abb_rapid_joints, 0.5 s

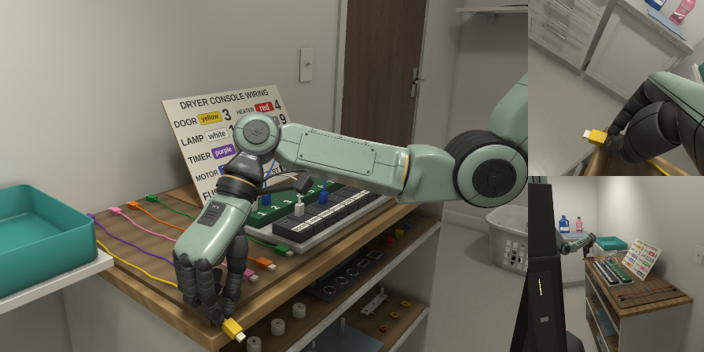R joints 58 28 74 33 -84 -52, 508 -439 880, 1 10 -100, 100 -3 0, 0, tips 19 45 149, 22 67 151, 8 52 90, -14 48 80. Torso joints 697. Base. Camera 884 -50 1267, -73 -60 -32, -63 77 0
MoveAbsJ [57.6,27.9,74.3,33.1,-84.2,-52.0], vmax, fine, tool0;
g_MoveTo 0.0;
Set_thumb [19.2,45.5,149.0];
Set_index [21.6,67.5,150.5];
Set_middle [7.9,52.1,89.8];
Set_ring [-13.5,48.3,79.9];
Set_torso [697.0];
Set_base [0.0,0.0,0.0];

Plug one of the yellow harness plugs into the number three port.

MoveAbsJ [56.7,26.2,76.1,32.9,-84.1,-51.2], vmax, fine, tool0;
Set_thumb [19.5,45.4,149.1];
Set_index [21.3,67.5,150.5];
Set_middle [7.9,52.1,90.0];
Set_ring [-13.5,48.3,80.0];
